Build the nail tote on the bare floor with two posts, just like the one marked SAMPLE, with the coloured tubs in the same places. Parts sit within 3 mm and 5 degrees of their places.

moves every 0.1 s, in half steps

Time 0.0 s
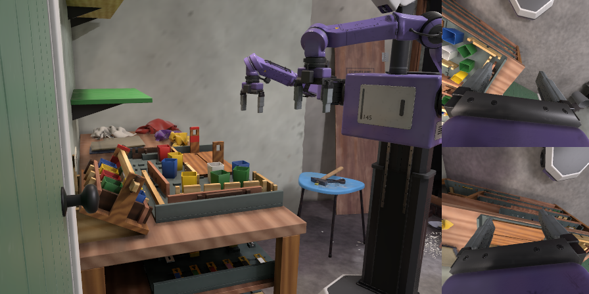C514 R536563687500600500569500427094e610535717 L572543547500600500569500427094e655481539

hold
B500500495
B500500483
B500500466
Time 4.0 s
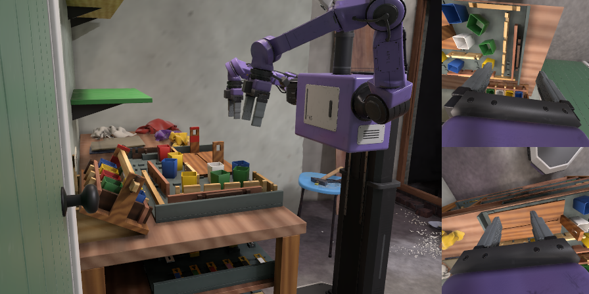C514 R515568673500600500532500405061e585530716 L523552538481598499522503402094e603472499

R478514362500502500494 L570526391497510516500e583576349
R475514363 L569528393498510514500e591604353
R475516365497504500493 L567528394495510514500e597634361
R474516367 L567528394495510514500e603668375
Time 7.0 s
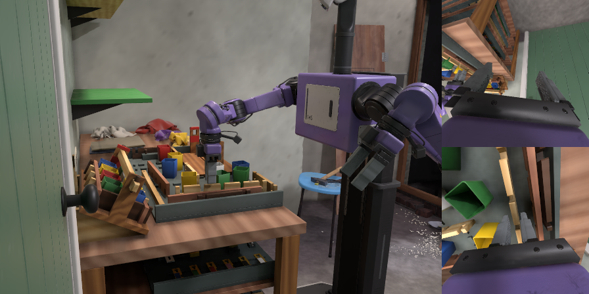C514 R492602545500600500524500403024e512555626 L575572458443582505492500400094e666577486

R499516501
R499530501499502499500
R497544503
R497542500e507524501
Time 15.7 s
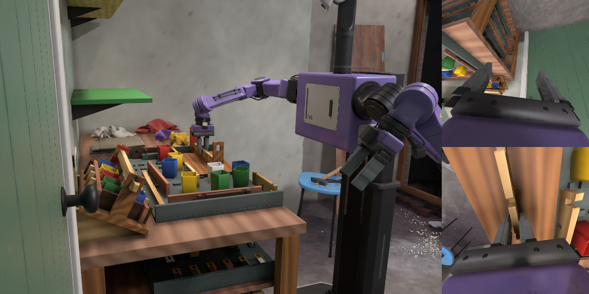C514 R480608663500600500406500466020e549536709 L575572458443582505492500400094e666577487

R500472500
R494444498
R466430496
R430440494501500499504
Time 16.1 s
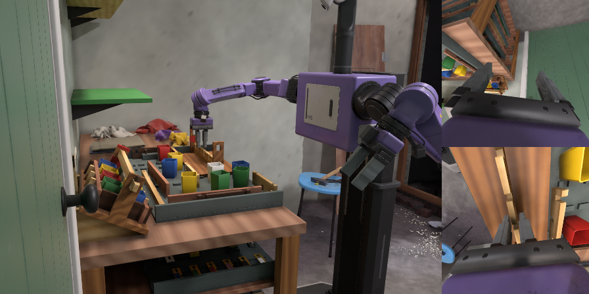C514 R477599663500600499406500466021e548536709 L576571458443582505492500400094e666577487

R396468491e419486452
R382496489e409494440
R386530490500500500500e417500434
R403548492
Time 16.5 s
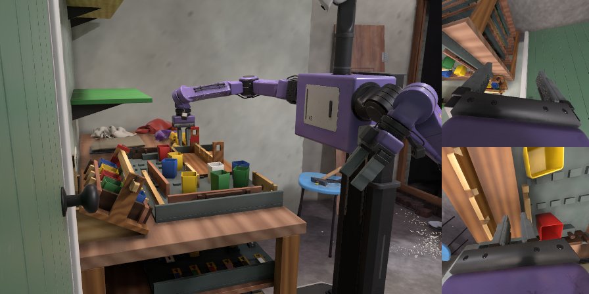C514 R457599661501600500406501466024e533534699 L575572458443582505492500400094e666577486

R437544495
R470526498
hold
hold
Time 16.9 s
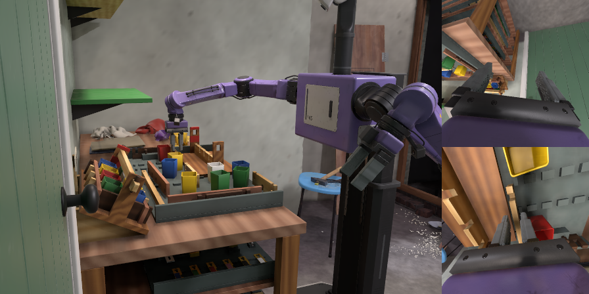C514 R451604661501600500406501466024e527535693 L575572458443582505492500400094e666577486

hold
hold
hold
R500516500
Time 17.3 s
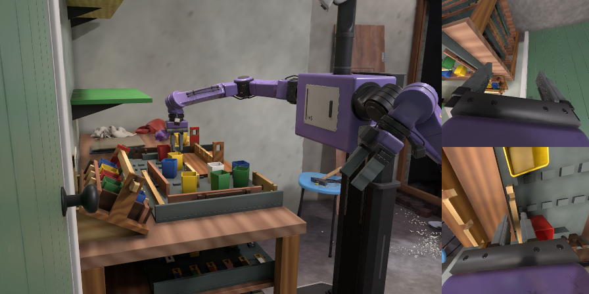C514 R451604661500600500406500466024e527535693 L575572458443582505492500400094e666577486

R501532501
R500544503501498501500
R499542501
R500530500
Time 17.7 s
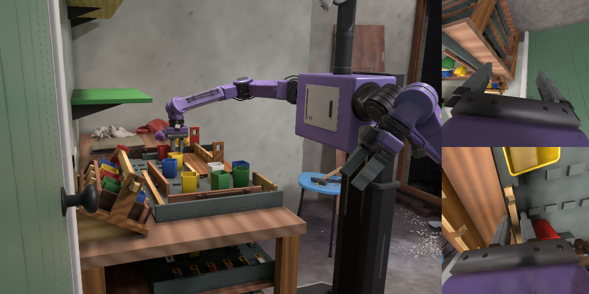C514 R451611661500600500406500466024e526536692 L575572458443582505492500400094e666577486

hold
hold
hold
R500500500499500501482
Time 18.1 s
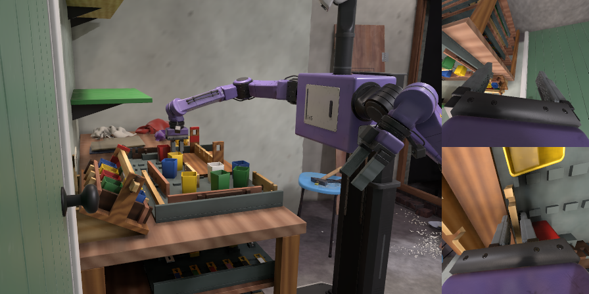C514 R451612661500600500406500466024e526536692 L575572458443582505492500400094e666577486

hold
hold
hold
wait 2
R500488500
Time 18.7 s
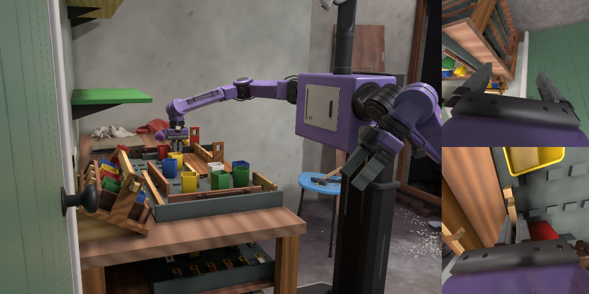C514 R451612661499600500406499465011e527536692 L575572458443582505492500400094e666577486

R500470500
R504430498500498500500
R508398497500492500500
R519384490501482499500e517480517
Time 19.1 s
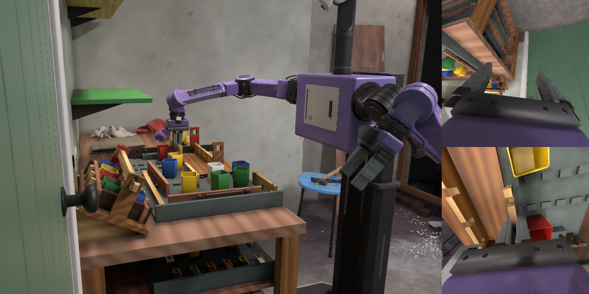C514 R451602661499600500407499464011e528533694 L575572458443582505492500400094e666577486

R529394486501470499500
R537430482501462499500
R541466481501458499500
R544490480501456499500
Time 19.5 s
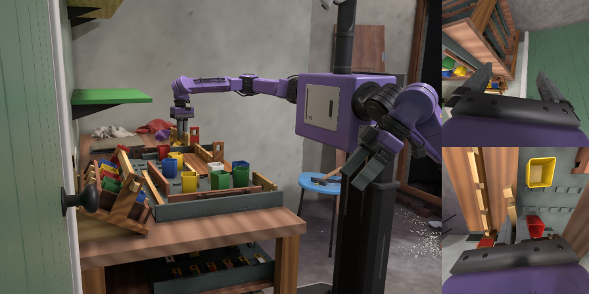C514 R458588657499600500418499443011e532532697 L575572458443582505492500400094e666577486

R546496479501454499500
R546498479499454499500
R544498478499454499500
R544498478499454499500
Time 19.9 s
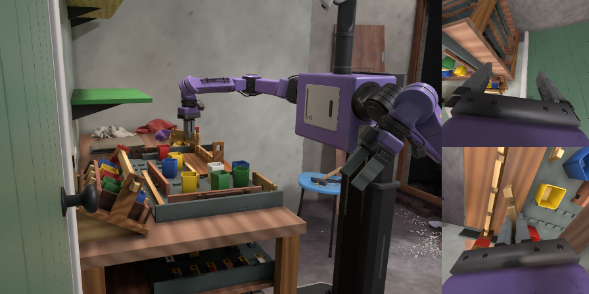C514 R466587654499600500438499422011e536532701 L575572458443582505492500400094e666577486

R544496478501454499500
R544496478501454499500
R544496478501456499500
R546498479500456500500
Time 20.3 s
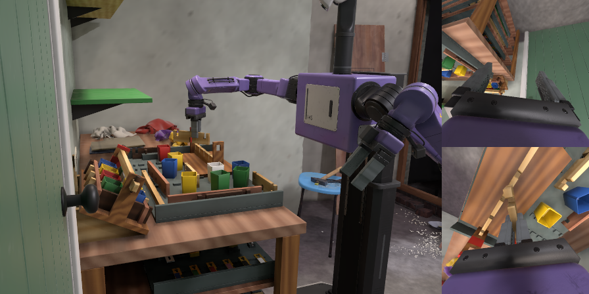C514 R474587649499600500462500407011e539532703 L575572458443582505492500400094e666577486

R546498479500456500500
R546498479500454500500
R544498478500454497500
R544498478500454497500
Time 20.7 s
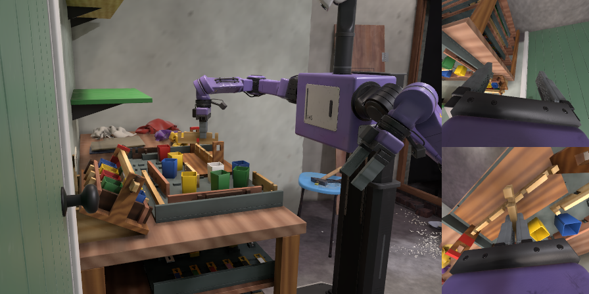C514 R482586646500600500490500400011e542533705 L575572458443582505492500400094e666577486

R544498478500456500500
R544498478500456500500
R544502478500456500500
R543512479501456499500
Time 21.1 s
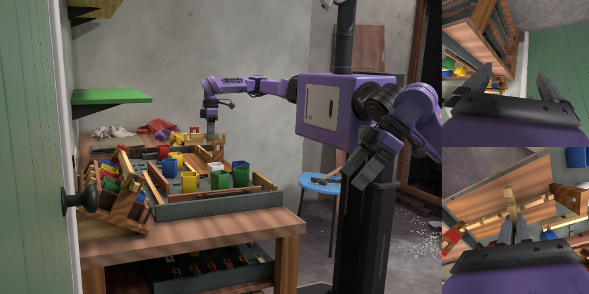C514 R490586641499600500518500402011e544533706 L575572458443582505492500400094e666577486

R540520482500458500500
R528518487500472500500
R514510494499486499500
hold
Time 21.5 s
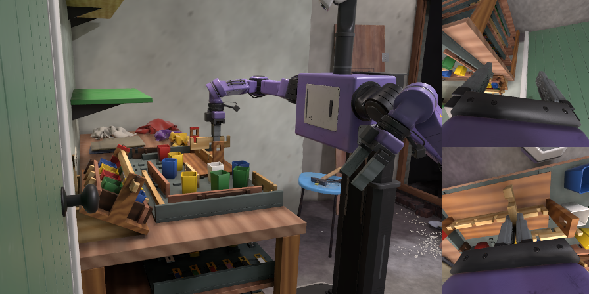C514 R495589639500600500534500406011e545534707 L575572458443582505492500400094e666577486

hold
hold
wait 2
R501522501501500501500
R501544501
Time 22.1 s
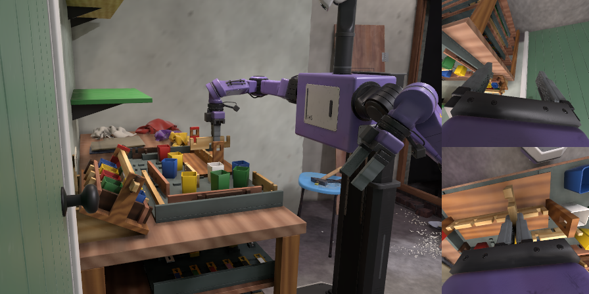C514 R495590639500600500534500406011e545534707 L575572458443582505492500400094e666577486

R501556501
R499550501
R500542500
R500540500
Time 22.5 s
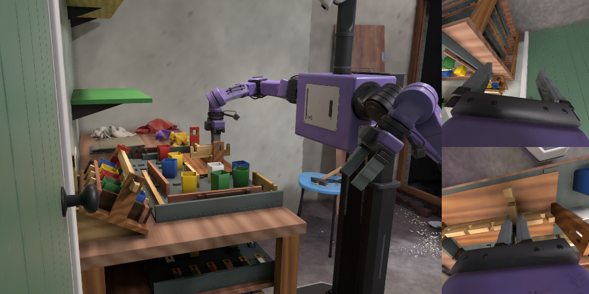C514 R495599640500600500534501406011e544535706 L575572458443582505492500400094e666577486

R500540500
R500538500
R501534501
R500524500
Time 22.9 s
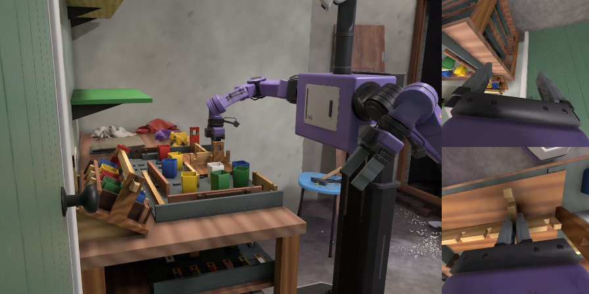C514 R495606639499600500534501406011e544536706 L575572458443582505492500400094e666577486

R500514500
hold
hold
hold
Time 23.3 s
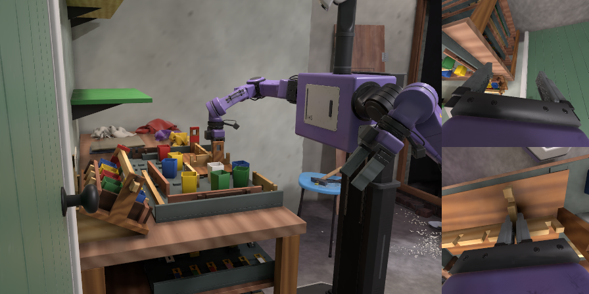C514 R495608639499600500534501406011e543536706 L575572458443582505492500400094e666577486

R501500501500500500514
R501500501500500500509
hold
hold
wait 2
